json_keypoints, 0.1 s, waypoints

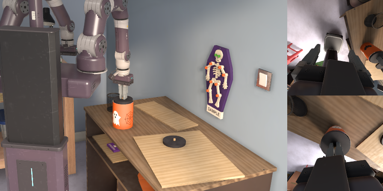R 336 -288 162, 7 -2 -100, -34 -94 0, 10. L 414 22 274, 0 0 -100, 0 -100 0, 94. Base. Camera -1471 -548 807, 94 8 -33, 10 -99 3
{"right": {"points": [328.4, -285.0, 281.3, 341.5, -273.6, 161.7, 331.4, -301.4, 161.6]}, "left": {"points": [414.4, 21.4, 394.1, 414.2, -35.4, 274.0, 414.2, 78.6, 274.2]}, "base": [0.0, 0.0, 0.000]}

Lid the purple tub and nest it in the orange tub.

{"right": {"points": [327.7, -285.1, 264.9, 339.7, -278.3, 145.2, 332.5, -297.4, 145.2]}, "left": {"points": [413.5, 22.0, 394.2, 413.4, -34.9, 274.2, 413.4, 79.1, 274.2]}}
